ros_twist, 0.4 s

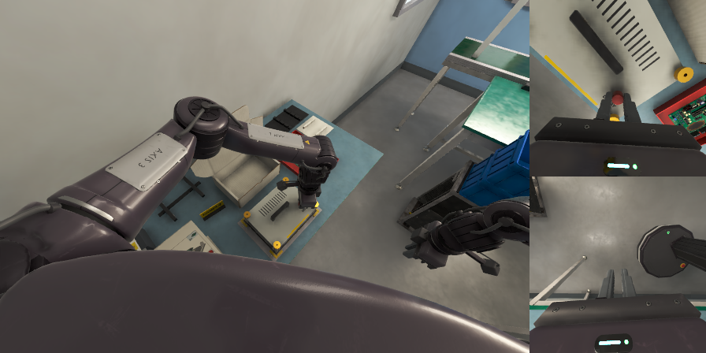R 309 -401 131, 0 1 -100, -87 49 1, 12. L 437 -75 82, 0 0 -100, 98 17 0, 20. Base. Head 10 58. Camera 123 9 741, 52 9 -85, 17 -99 0

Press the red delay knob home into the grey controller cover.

right_twist: {linear: {x: -0.001, y: 0.000, z: 0.000}, angular: {x: 0.00, y: 0.00, z: 0.00}}
right_gripper: {position: 0.012}
left_twist: {linear: {x: -0.001, y: 0.002, z: 0.007}, angular: {x: 0.00, y: 0.00, z: 0.00}}
left_gripper: {position: 0.032}
cmd_vel: {linear: {x: 0.000, y: 0.000}, angular: {z: 0.000}}
head: {pan: 0.00, tilt: 0.00}
